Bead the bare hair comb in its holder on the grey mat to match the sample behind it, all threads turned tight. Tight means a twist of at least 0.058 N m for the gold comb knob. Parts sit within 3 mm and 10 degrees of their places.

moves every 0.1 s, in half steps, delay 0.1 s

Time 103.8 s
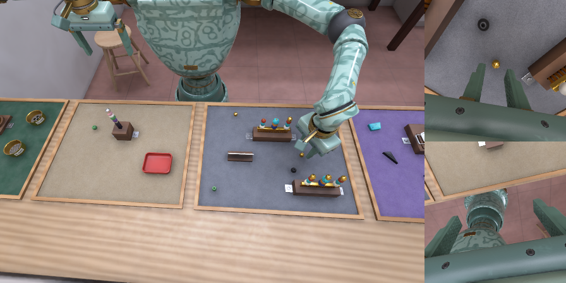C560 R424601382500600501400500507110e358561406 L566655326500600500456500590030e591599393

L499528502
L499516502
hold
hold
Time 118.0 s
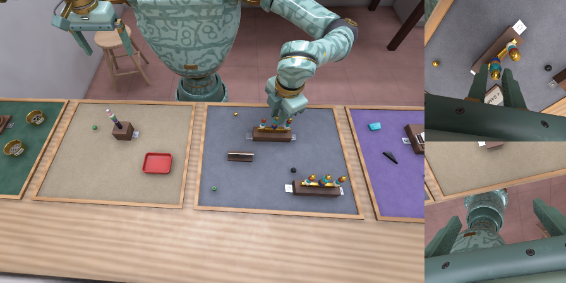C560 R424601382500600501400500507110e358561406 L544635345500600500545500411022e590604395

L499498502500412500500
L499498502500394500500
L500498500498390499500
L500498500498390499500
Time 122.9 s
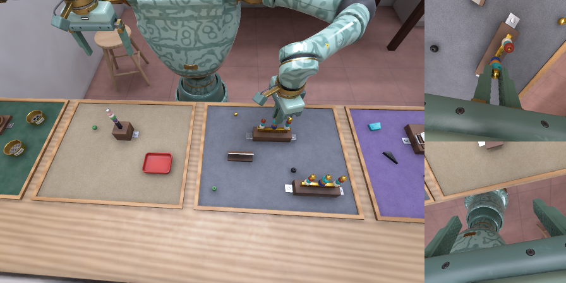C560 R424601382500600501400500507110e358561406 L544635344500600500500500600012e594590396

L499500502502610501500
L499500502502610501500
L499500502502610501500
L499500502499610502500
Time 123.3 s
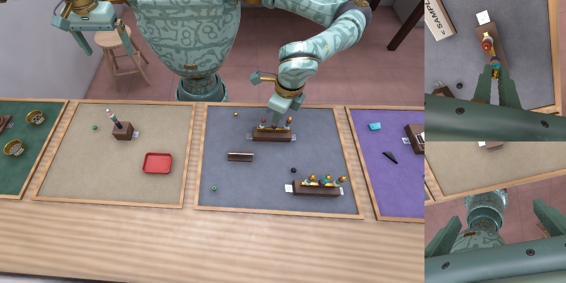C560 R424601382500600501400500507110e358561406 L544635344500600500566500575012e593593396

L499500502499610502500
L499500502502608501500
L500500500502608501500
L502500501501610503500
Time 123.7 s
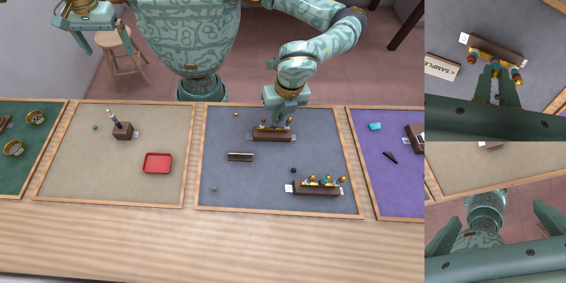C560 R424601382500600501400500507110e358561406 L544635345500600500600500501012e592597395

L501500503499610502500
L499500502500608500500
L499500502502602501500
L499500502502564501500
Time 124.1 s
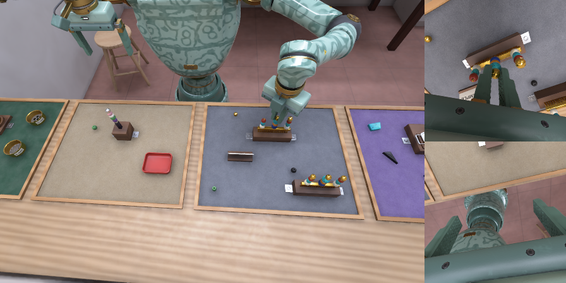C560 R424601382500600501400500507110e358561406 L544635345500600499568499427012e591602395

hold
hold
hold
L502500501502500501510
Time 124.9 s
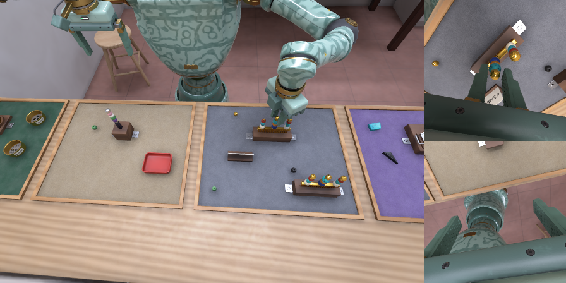C560 R424601382500600501400500507110e358561406 L544635345500600500545500410022e590604395

L499498502498430499500
L500498500498402499500
L500498500500392500500
L499500502500390500500
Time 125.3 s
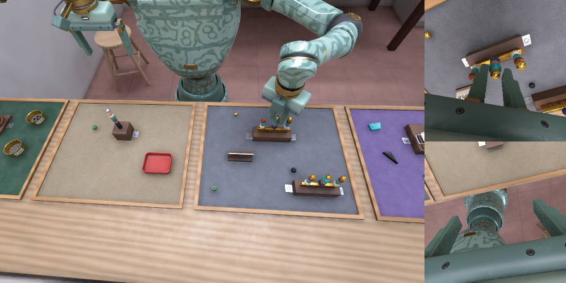C560 R424601382500600501400500507110e358561406 L544635345500600500585500447022e592601395

L499500502498392499500
L500498500499392497500
L500498500500390500500
L500498500500390500500
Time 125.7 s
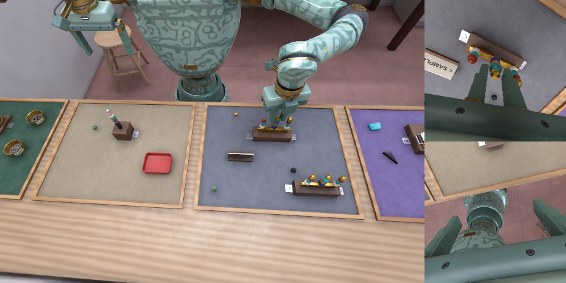C560 R424601382500600501400500507110e358561406 L544635344500600500596500527022e593595395

L501498503500390500500
L499498502498392499500
L499498502499392497500
L500500500501390498500
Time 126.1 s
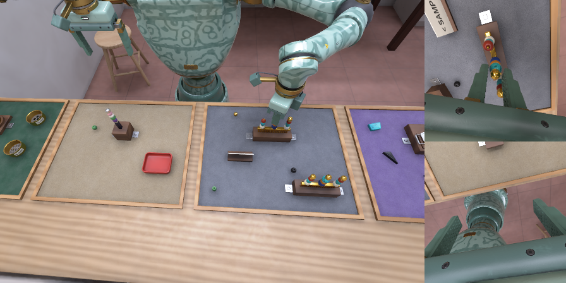C560 R424601382500600501400500507110e358561406 L544635345500600499544501590022e594591396

L500500500500390500500
L499498502500392500500
L501498503500390500500
L499498502498390499500
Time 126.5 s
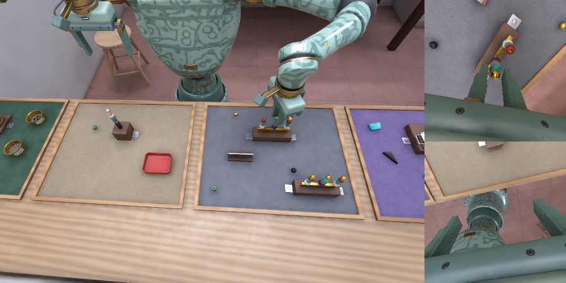C560 R424601382500600501400500507110e358561406 L544635345500600500463500593022e594587396

L500498500498392499500
L500498500500392500500
L499500502500390500500
L499500502500390500500
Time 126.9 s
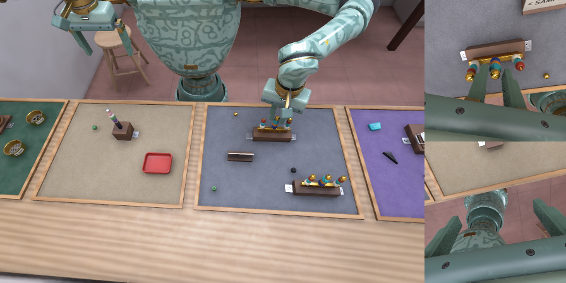C560 R424601382500600501400500507110e358561406 L544635345500600500406500535022e594583397

L500498500500390500500
L500498500500390500500
L499498502499392497500
L499498502499392497500
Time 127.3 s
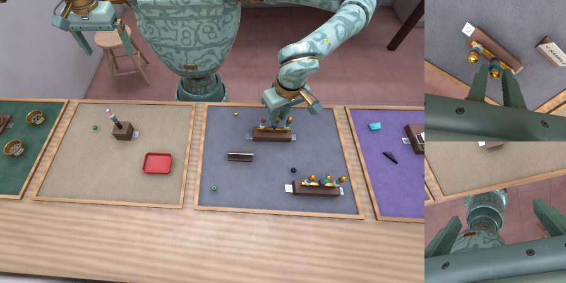C560 R424601382500600501400500507110e358561406 L544635345500600500411500454022e594579397

L499498502498390499500
L502498501500414500500
L502498501500460500500
hold
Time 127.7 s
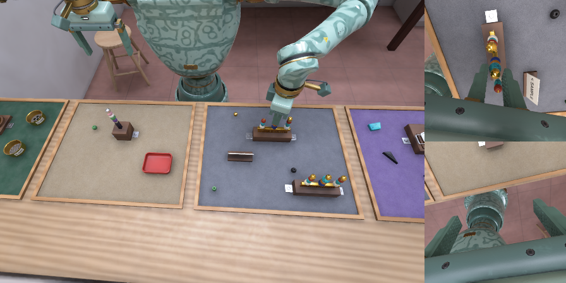C560 R424601382500600501400500507110e358561406 L544635345500600500461500408022e593576397

hold
L499500502499502502478
hold
L500498500500500500500
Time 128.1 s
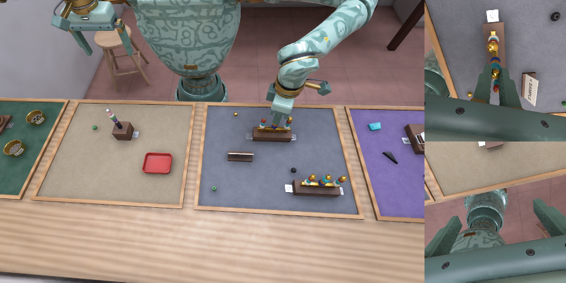C560 R424601382500600501400500507110e358561406 L544635345500600500462500408012e593576397

hold
L500498500500508500500
L499500502500546500500
L499500502500588500500
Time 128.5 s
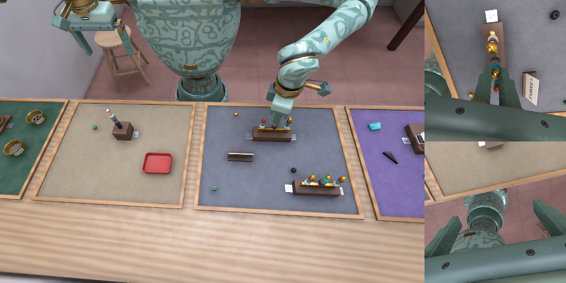C560 R424601382500600501400500507110e358561406 L544635345500600500455500411012e593576397

L499500502500606500500
L500500500502608501500
L500500500502608501500
L502500501500610500500
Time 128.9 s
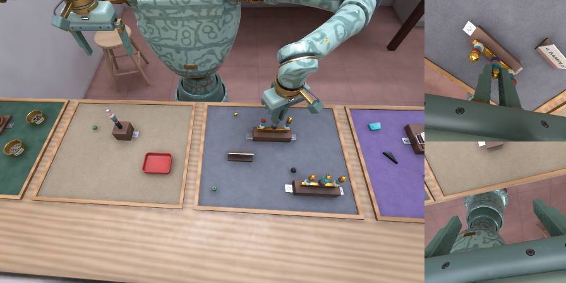C560 R424601382500600501400500507110e358561406 L544635344500600500405500469012e593580397

L501500503499610502500
L499500502502610501500
L500500500502610501500
L500500500502610501500
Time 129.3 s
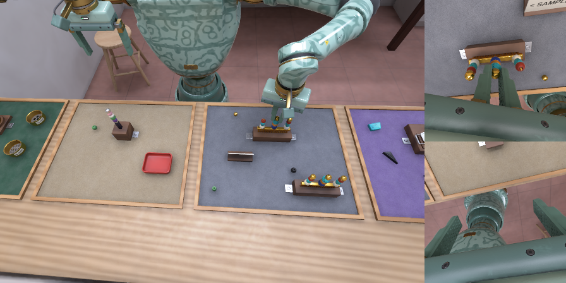C560 R424601382500600501400500507110e358561406 L544635345500600500413500550012e594584397

L499500502500608500500
L499500502500608500500
L499500502502610501500
L499500502502610501500
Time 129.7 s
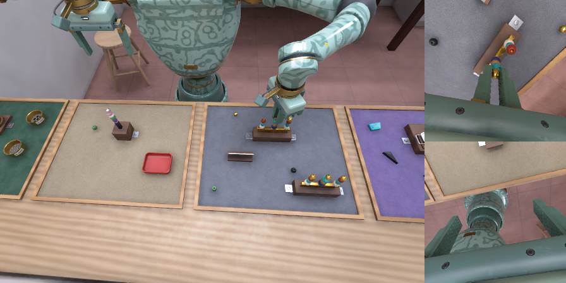C560 R424601382500600501400500507110e358561406 L544635344500600500479500598012e594588396

L499500502501610503500
L499500502501610503500
L499500502500608500500
L499500502500608500500
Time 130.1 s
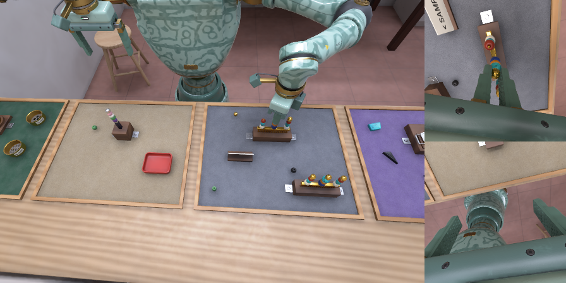C560 R424601382500600501400500507110e358561406 L544635345500600500558500581012e593592396

L499500502500610500500
L499500502502610501500
L499500502502610501500
L500500500501610503500
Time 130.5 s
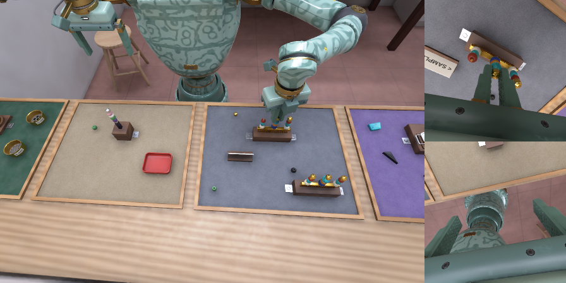C560 R424601382500600501400500507110e358561406 L544635345500600500599500511012e593596395

L500500500501608503500
L501500503499608502500
L501500503499610502500
L499500502502602501500
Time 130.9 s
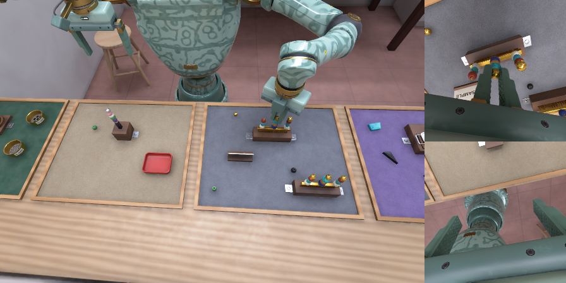C560 R424601382500600501400500507110e358561406 L544635345500600499575500434012e592601395

L500500500502562501500
hold
L501500503500502500500
hold
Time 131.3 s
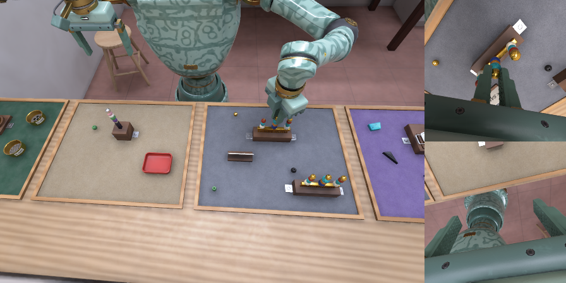C560 R424601382500600501400500507110e358561406 L544635344500600500545500411012e590604395

L499500502500500500500
L500500500500500500510
hold
hold
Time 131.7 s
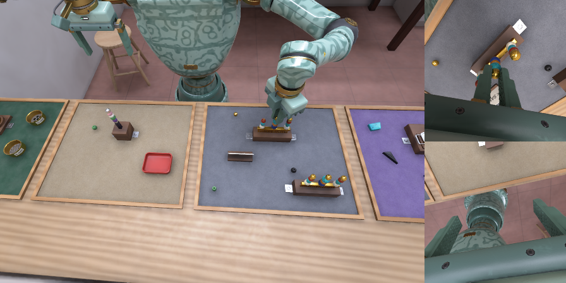C560 R424601382500600501400500507110e358561406 L544635344500600500545500410022e590604395

hold
L499500502500488500500
L501500503500448500500
L501498503500412500500
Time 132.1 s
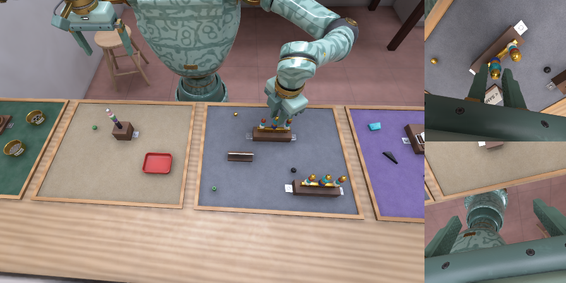C560 R424601382500600501400500507110e358561406 L544636345500600500560500420022e591603395

L500496500500398500500
L500498500500396500500
L500498500498396499500
L499498502499396497500
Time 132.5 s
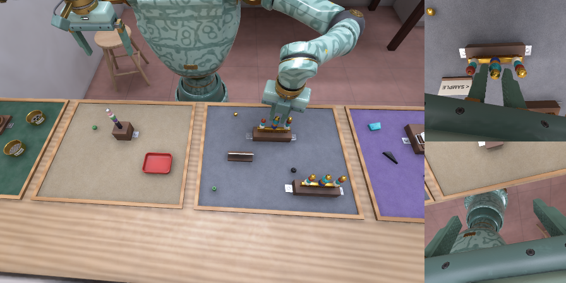C560 R424601382500600501400500507110e358561406 L544635345500600500597500476022e592599395

L499498502501396498500
L500498500500396500500
L500500500498396499500
L502500501498396499500
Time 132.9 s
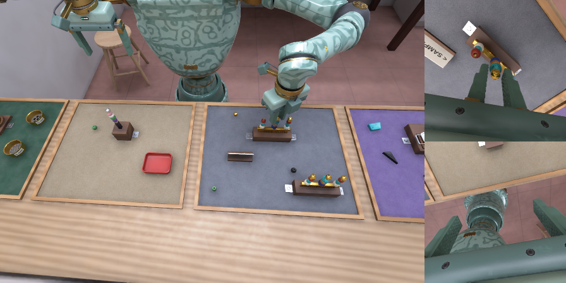C560 R424601382500600501400500507110e358561406 L544635344500600500585500552022e593594396

L499498502500396500500
L499498502500396500500
L500498500500396500500
L500498500500396500500
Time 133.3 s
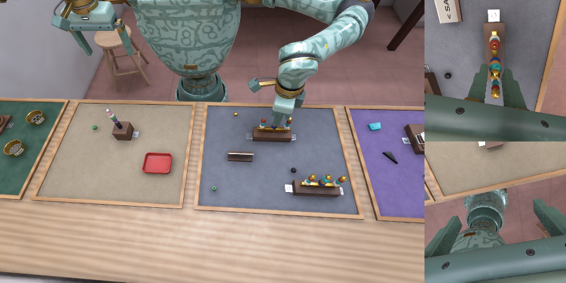C560 R424601382500600501400500507110e358561406 L544635345500600500522500597022e594590396

L499498502500396500500
L499498502501398498500
L499498502501398498500
L500500500498396499500
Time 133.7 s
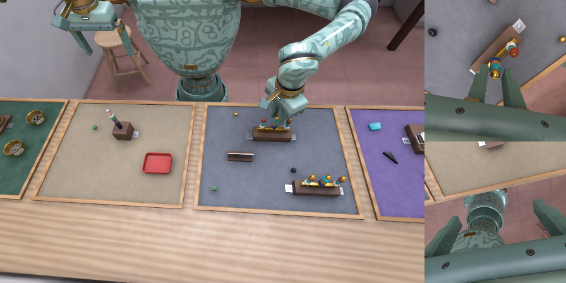C560 R424601382500600501400500507110e358561406 L544635345500600500438500579022e594585396

L502500501498396499500
L501498503500396500500
L499498502500396500500
L500498500500396500500
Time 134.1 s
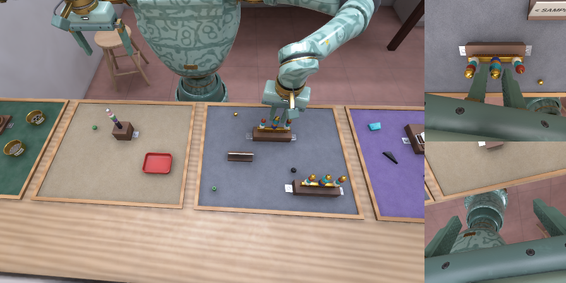C560 R424601382500600501400500507110e358561406 L544635345500600500402500521022e594583397

L500498500500396500500
L499500502499396497500
L499500502499396497500
L499498502500410500500
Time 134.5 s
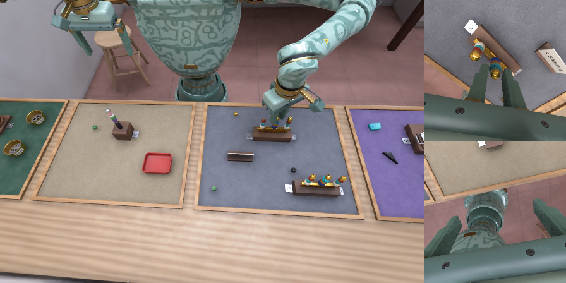C560 R424601382500600501400500507110e358561406 L544635345500600500417500445022e593579397

L500498500499450502500
L502498501500484500500
hold
hold
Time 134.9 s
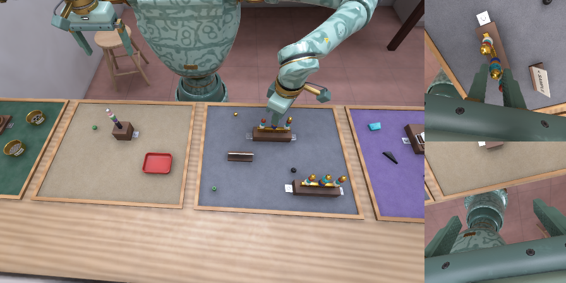C560 R424601382500600501400500507110e358561406 L544635345500600500439500421022e593577397

L499500502500502500478
hold
hold
hold
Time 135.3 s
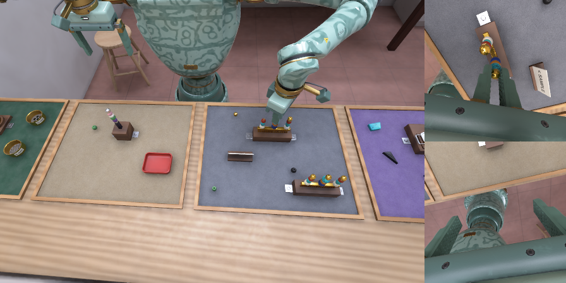C560 R424601382500600501400500507110e358561406 L544635345500600500439500421013e593577397

L500498500500512500500
L500498500500552500500
L499500502499590502500
L499500502499604502500
